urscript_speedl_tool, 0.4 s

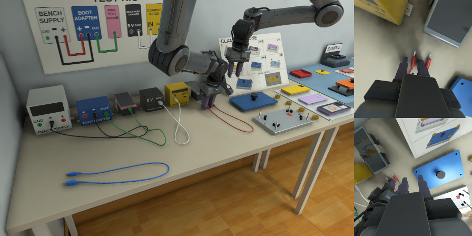R 269 395 1051, -3 99 17, 99 1 16, 29. L 147 528 983, -12 98 17, 81 0 59, 29. Base. Camera 543, 1 52 85, 100 -1 0

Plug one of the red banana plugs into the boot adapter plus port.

speedl(in_tool([0.000, 0.000, 0.000, 0.00, 0.00, 0.00]), a=5) # right
rq_move(177) # right
speedl(in_tool([0.000, -0.001, 0.000, 0.00, 0.00, 0.00]), a=5) # left
rq_move(255) # left
set_base([0.000, 0.000, 0.000])
